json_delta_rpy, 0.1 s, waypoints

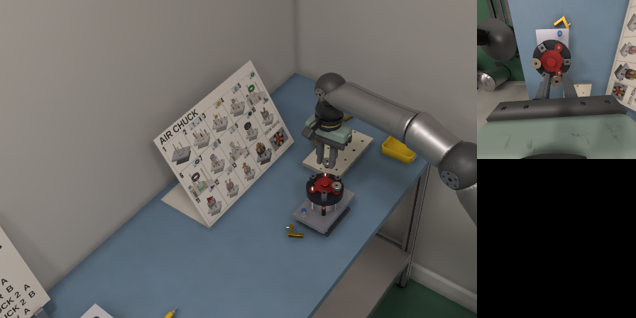R 646 129 189, -4 7 -100, 92 39 -1, 24. Base. Camera -197 790 1256, 64 -31 -70, -51 -85 -9

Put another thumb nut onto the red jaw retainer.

{"arm": {"position": {"x": 4.6, "y": -0.3, "z": -10.0}, "rotation": {"roll": 0.3, "pitch": -0.1, "yaw": 4.8}, "grip": 0.11}, "base": {"forward": -0.1, "left": 0.4, "turn_left": 0.0}}
